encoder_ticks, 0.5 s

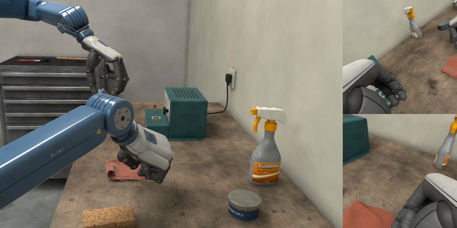R joints 41 32 -50 102 53 -63 41, 711 -10 32, -21 40 -89, 94 33 -8, 0, tips 30 62 114, 24 68 177, 9 62 106, -14 57 94, -32 55 85. L joints 80 84 -87 138 58 -57 57, 560 321 181, -1 -14 -99, -99 14 -1, 51, tips 21 -30 177, 34 -102 178, 9 -102 178, -14 -57 94, -31 -56 85. Torso joints 469. Camera 762 -856 469, 3 95 -30, 100 -2 4
2511,2415,1476,3214,2649,1333,2519,0,30,62,114,24,68,177,9,62,106,-14,57,94,-32,55,85,2961,3005,1061,3615,2713,1404,2699,51,21,-30,177,34,-102,178,9,-102,178,-14,-57,94,-31,-56,85,469

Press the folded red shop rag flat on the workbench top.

2508,2411,1474,3204,2646,1340,2514,0,30,62,114,24,68,177,9,62,106,-14,57,95,-31,55,86,2961,3004,1061,3615,2713,1404,2699,50,21,-31,177,34,-102,179,9,-102,178,-15,-57,94,-30,-56,85,469
